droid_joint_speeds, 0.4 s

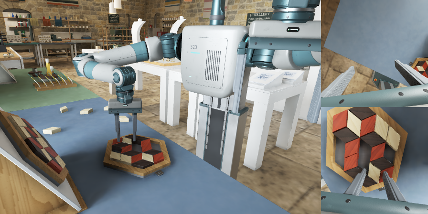R joints 75 40 -88 129 -104 91 40, 447 -152 40, 0 0 -100, 75 -66 0, 53. L joints 108 64 -83 112 -74 108 -105, 506 381 315, 0 0 -100, 40 -92 0, 128. Torso joints 730. Base. Camera 956 476 458, -71 -62 -33, -66 75 2

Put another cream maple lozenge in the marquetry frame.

[0.11, 0.37, 0.11, 0.14, 0.18, 0.02, -0.34, 0.59, 0.00, 0.00, 0.00, 0.00, 0.00, 0.00, 0.01, 0.00, 0.000, 0.000, 0.000, 0.000]
